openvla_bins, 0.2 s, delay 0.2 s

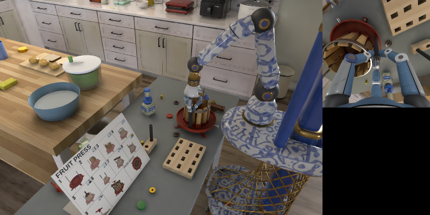R 161 5 1216, 0 82 58, -99 7 -10, 10, tips 0 -13 146, 14 7 146, -10 6 146. Base. Camera 1703, -1 -79 -61

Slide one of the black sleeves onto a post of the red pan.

128 131 130 128 128 128 0 128 128 128 128 128 128 128 128 128 128 128 128
